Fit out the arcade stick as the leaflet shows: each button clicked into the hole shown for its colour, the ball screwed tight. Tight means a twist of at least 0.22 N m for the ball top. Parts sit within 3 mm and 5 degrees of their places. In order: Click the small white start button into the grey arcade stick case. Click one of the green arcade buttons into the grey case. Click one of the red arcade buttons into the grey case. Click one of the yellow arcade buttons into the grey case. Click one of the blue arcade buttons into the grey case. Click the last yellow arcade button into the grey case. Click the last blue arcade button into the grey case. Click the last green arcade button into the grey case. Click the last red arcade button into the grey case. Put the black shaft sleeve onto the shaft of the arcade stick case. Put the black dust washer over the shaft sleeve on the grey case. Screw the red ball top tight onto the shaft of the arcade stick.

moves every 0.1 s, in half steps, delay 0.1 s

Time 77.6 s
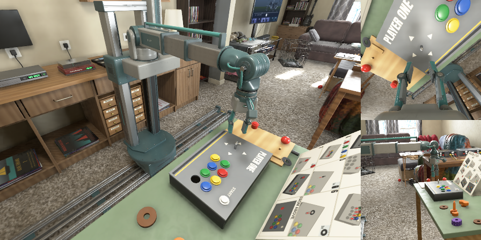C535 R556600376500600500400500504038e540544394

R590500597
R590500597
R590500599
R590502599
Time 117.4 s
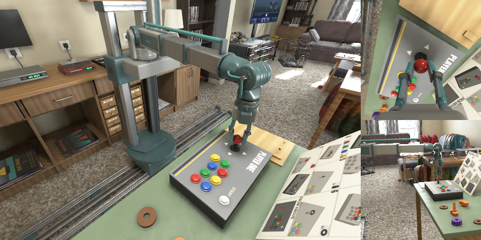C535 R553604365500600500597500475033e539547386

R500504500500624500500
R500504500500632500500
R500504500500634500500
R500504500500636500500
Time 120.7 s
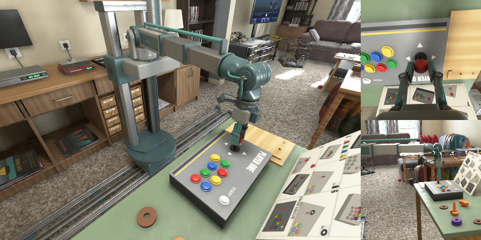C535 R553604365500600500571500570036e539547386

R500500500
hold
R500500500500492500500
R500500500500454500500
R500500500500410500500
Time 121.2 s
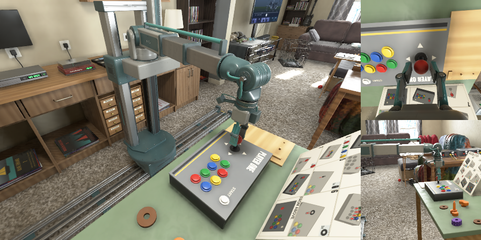C535 R553604365500600500570500571043e539548386

R500500500500378500500
R500500500500366500500
R500498500500362500500
R500498500500362500500
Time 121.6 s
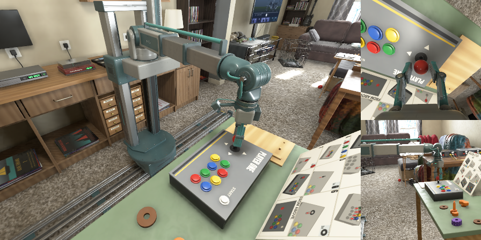C535 R553604365500600500516500599043e539548386

R500500500500362500500
R500500500500362500500
R500500500500362500500
R500500500500362500500
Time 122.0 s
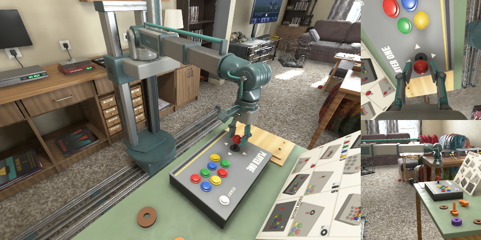C535 R553604365500600500437500578043e539547386

R500500500500362500500
R500500500500362500500
R500500500500362500500
R500500500500362500500
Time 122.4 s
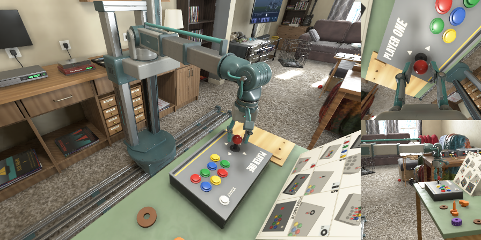C535 R553604365500600500400500506043e539547386

R500500500500362500500
R500500500500362500500
R500500500500362500500
R500500500500362500500
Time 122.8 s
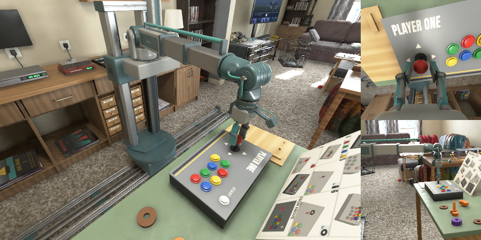C535 R553604365500600500428500430043e539547387

R500500500500362500500
R500498500500362500500
R500498500500362500500
R500500500500362500500
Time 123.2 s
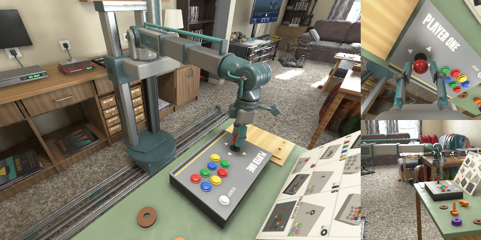C535 R553604365500600500504500400043e539547387

R500500500500362500500
R500500500500362500500
R500500500500362500500
R500500500500362500500
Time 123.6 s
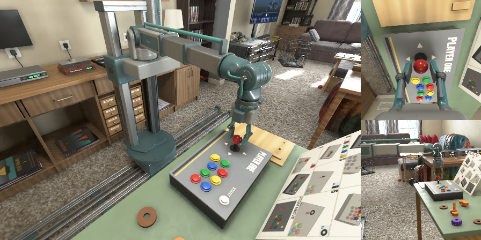C535 R553604365500600500576500436043e539547387

R500500500500362500500
R500500500500370500500
R500500500500408500500
hold
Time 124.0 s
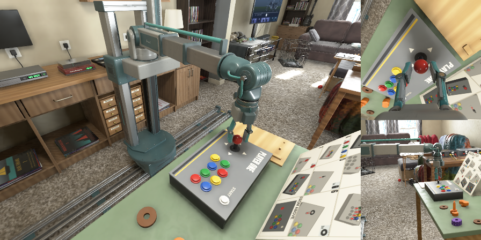C535 R553604365500600500599500512043e539547387

hold
R500500500500498500477
hold
hold
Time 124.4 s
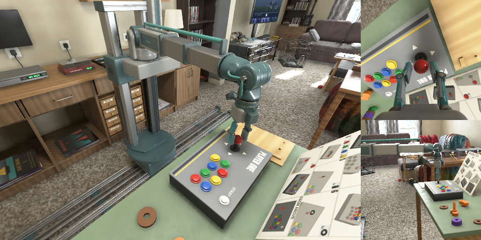C535 R553604365500600500595500532043e539547387

hold
hold
hold
hold
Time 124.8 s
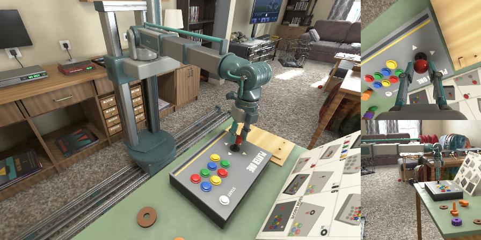C535 R553604365500600500595500532033e540547387

hold
R500500500500546500500
R500500500500592500500
R500500500500628500500
R500500500500636500500
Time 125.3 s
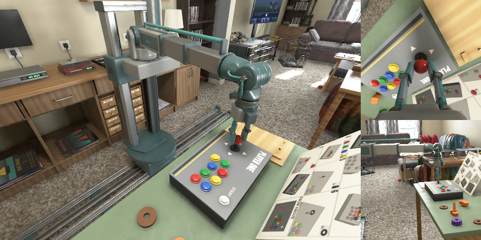C535 R553604365500600500599500510033e539547387

R500500500500638500500
R500500500500638500500
R500500500500638500500
R500500500500638500500
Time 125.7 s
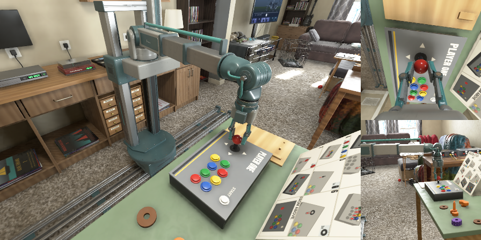C535 R553604365500600500575500434033e539547387

R500500500500638500500
R500500500500638500500
R500500500500638500500
R500500500500638500500
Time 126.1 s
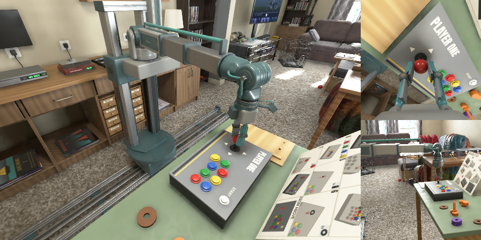C535 R553604365500600500502500400033e539547387

R500500498500638500500
R500500498500638500500
R500500498500638500500
R500500498500638500500
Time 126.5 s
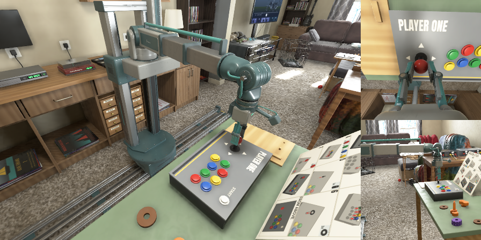C535 R553604365500600500427500431033e539547387

R500500498500640500500
R500500498500640500500
R500500498500638500500
R500500498500638500500
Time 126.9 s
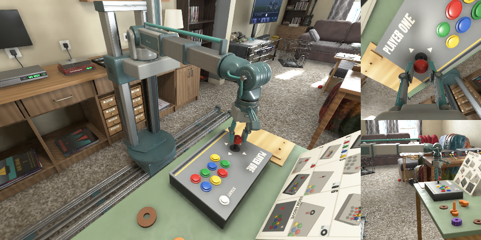C535 R553604366500600500400500508033e539547387

R500500498500638500500
R500500498500638500500
R500500498500638500500
R500500498500638500500
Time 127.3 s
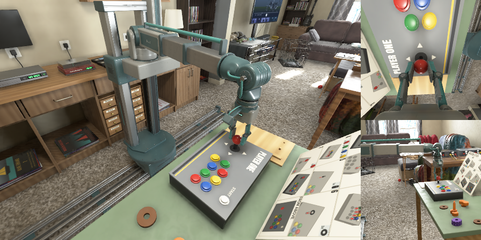C535 R553604365500600500439500579033e539547387

R500500498500638500500
R498500498500638500500
R498500498500638500500
R498500498500632500500
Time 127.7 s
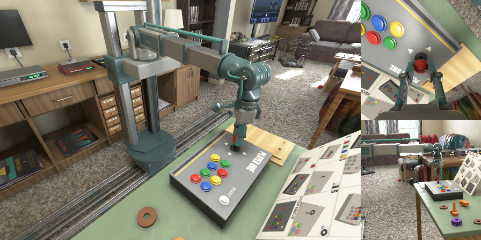C535 R553604365500600500517500599033e539547387

R500500500500594500500
hold
hold
hold
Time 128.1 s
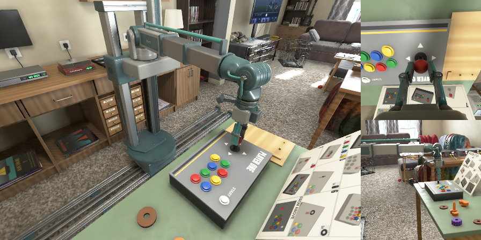C535 R553604365500600500571500571033e539547387

hold
R498500500500500500515
R498500500500500500510
hold
R500500500
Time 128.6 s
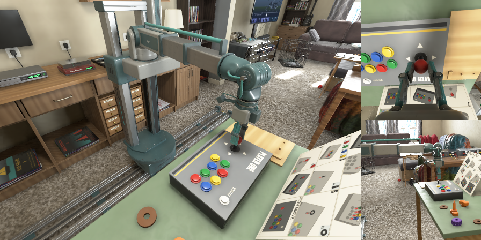C535 R553604365500600500571500570036e539547387

R500500500500492500500
R502500500500454500500
R500500500500410500500
R500500500500378500500
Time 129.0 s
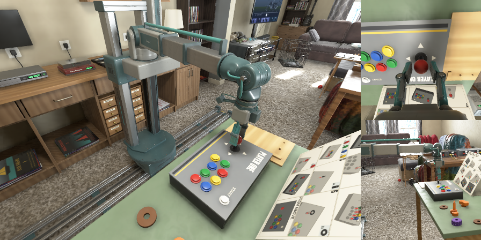C535 R553604365500600500566500575043e539547387

R500500500500366500500
R500500500500362500500
R500500500500362500500
R500500500500362500500
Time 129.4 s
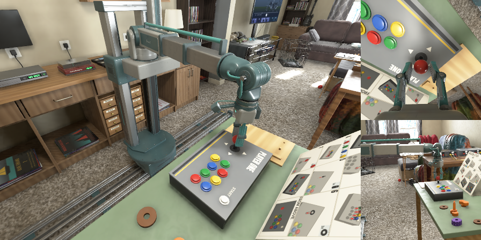C535 R553604365500600500495500600043e539547387

R500500500500362502500
R500500500500362502500
R500500500500362500500
R500500500500362500500
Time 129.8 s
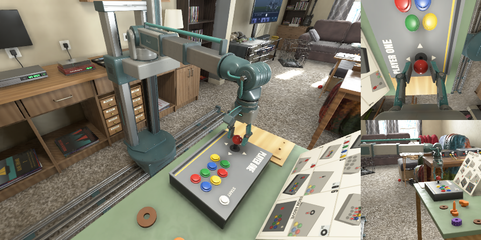C535 R553604365500600500423500564043e539547387

R500500500500362500500
R500500500500362500500
R500500500500362500500
R500500500500362500500
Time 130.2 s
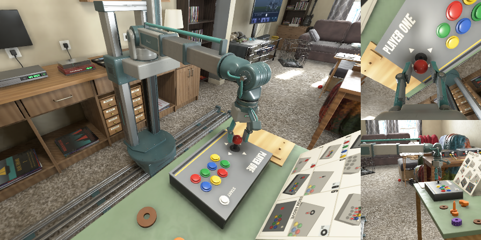C535 R553604365500600500401500486043e539547387

R500500500500360500500
R500500500500360500500
R500500500500362500500
R500500500500362500500
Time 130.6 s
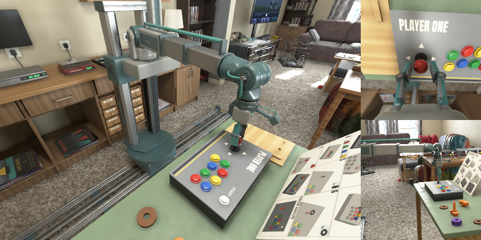C535 R553604365500600500445500417043e539547387

R500500500500362500500
R500500500500362500500
R500500500500362500500
R500500500500362500500
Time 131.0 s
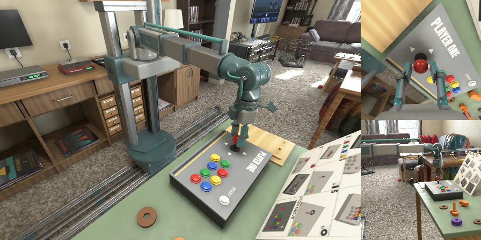C535 R553604365500600500524500403043e539547386

R500500500498362500500
R500500500498362500500
R500500500500362500500
R500500500500362500500
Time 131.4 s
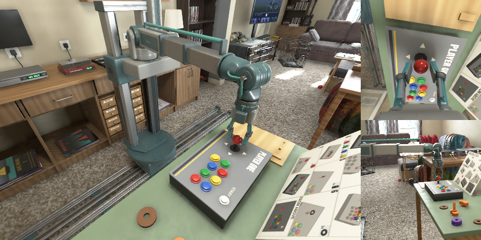C535 R553604365500600500588500453043e539547387

R500500500500370500500
R500500500500408500500
R500500500500452500500
hold
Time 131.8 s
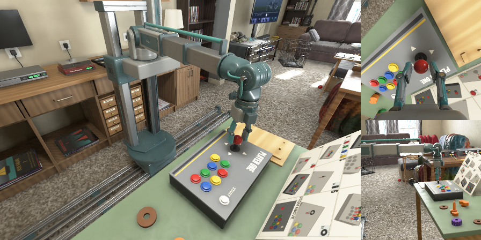C535 R553604365500600500596500527043e539547387

R500500500500498500477
hold
hold
hold
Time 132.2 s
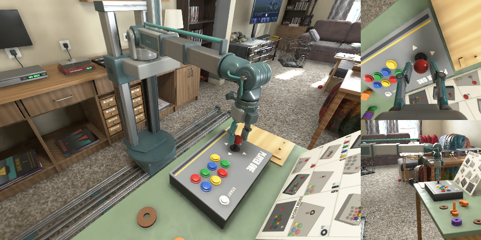C535 R553604365500600500594500533043e539547387

hold
hold
hold
hold
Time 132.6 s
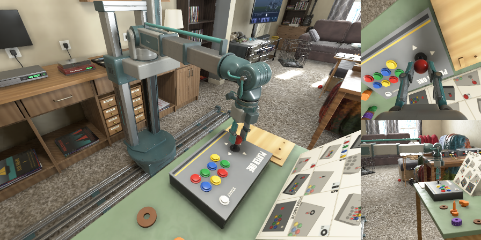C535 R553604365500600500594500533032e539547387

R500500500500546500500
R500500500500592500500
R500500500500626500500
R500500500500636500500
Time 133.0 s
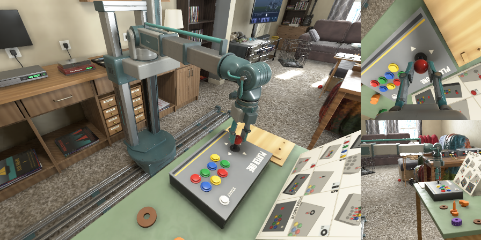C535 R553604365500600500599500511032e539547387

R500500500500638500500
R500500500500638500500
R500500500500638500500
R500500498500638500500
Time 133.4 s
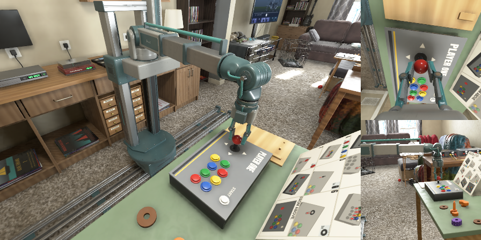C535 R553604365500600500576500434032e539547387

R500500498500638500500
R500500498500638500500
R500500500500638500500
R500500500500638500500
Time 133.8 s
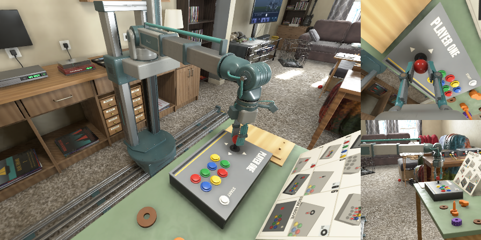C535 R553604365500600500503500400032e539547387

R500500500500638500500
R500500498500640500500
R500500498500640500500
R500500498500638500500
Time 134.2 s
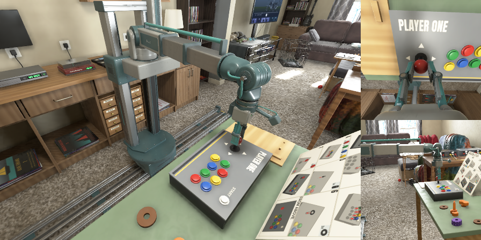C535 R553604365500600500428500431032e539547387

R500500498500638500500
R500500498500638500500
R500500498500638500500
R500500498500638500500
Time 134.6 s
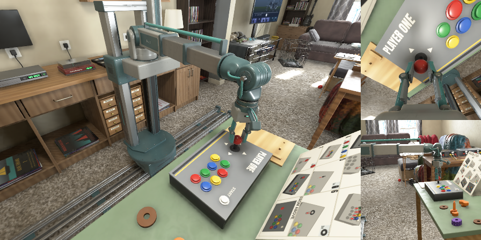C535 R553604365500600500400500507032e539547387

R500500498500638500500
R500500498500638500500
R500500498500638500500
R500500498500638500500
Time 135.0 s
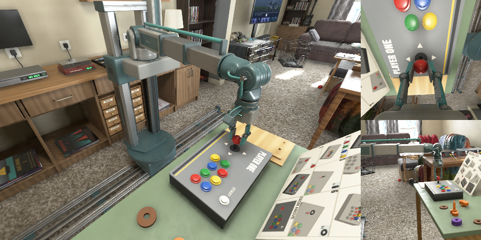C535 R553604365500600500438500579032e539547387

R500500498500640500500
R500500498500640500500
R500500498500638500500
R500500498500630500500
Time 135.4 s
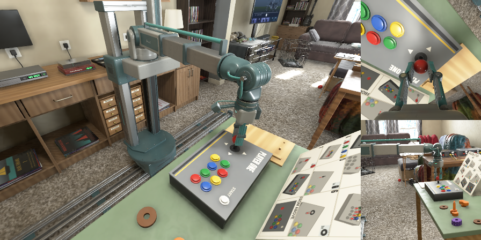C535 R553604365500600500517500599032e539548387

R500500498500592500500
R500500500500548500500
hold
hold
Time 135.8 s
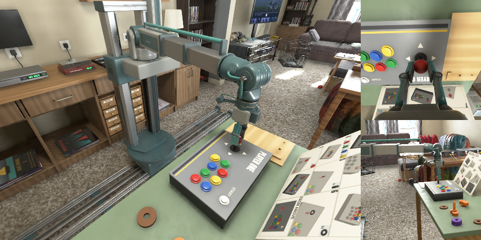C535 R553604365500600500570500571032e539548387

hold
R500500498500500500514
R500500498500500500511
hold
hold
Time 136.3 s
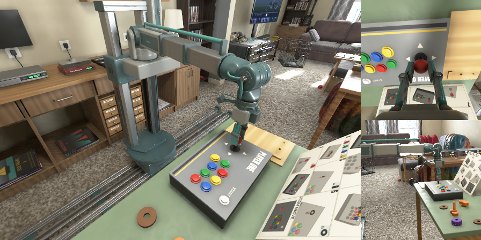C535 R553604365500600500571500570036e539548386

R500500502500492500500
R500500502500454500500
R500500500500410500500
R500500500500378500500
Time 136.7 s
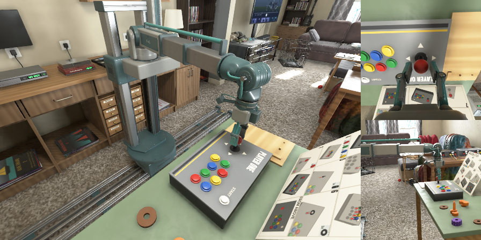C535 R553604365500600500565500576043e539548387

R500500500500366500500
R500500500500362500500
R500500500500362500500
R500500500500362500500
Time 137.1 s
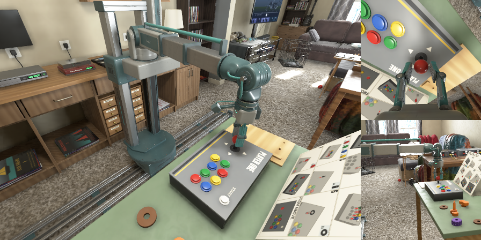C535 R553604365500600500495500600043e539548387

R500500500500362500500
R500500500500362500500
R500500500500362500500
R500500500500362500500
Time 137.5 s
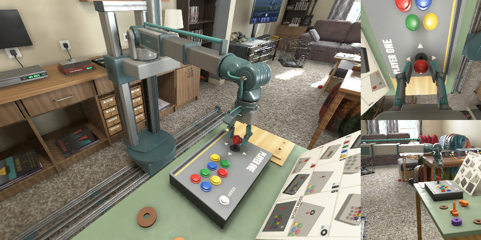C535 R553604365500600500423500563043e539548387

R500500500500362500500
R500500500500362500500
R500500500500362500500
R500500500500362500500
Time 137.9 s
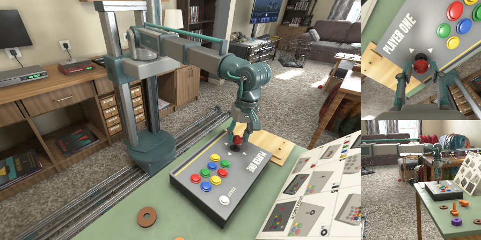C535 R553604365500600500401500485043e539547387

R500500500500362500500
R500500500500362500500
R500500500500362500500
R500500500500362500500
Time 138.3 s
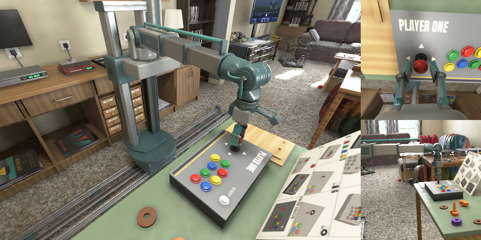C535 R553604365500600500445500417043e539547386

R500500500500362500500
R500500500500362500500
R500500500500362500500
R500500500500362500500
